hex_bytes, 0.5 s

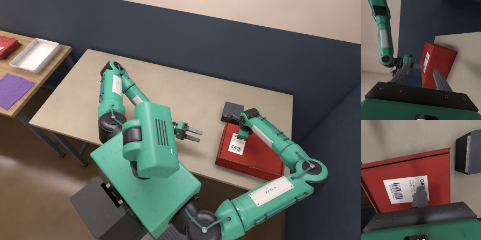R 335 1073 581, 0 100 3, 30 -2 95, 0. L 106 1030 560, 95 7 -31, -7 100 1, 69. Base. Camera 2019, 1 84 54, 100 -1 0

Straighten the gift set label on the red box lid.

8008008007F8809762FD18008008008008008005E5800800800
